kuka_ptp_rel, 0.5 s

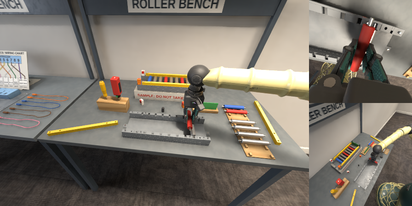R joints 109 35 79 115 105 84 -108, 627 -35 94, 0 -1 -100, 11 -99 1, 24. Torso joints 530. Base. Camera 135 21 542, 77 20 -61, 25 -97 0

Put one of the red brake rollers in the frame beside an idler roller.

PTP_REL {A1 -0.65, A2 -1.52, A3 -0.36, A4 0.65, A5 -0.71, A6 -1.12, A7 0.91}
GRIP(0.0)
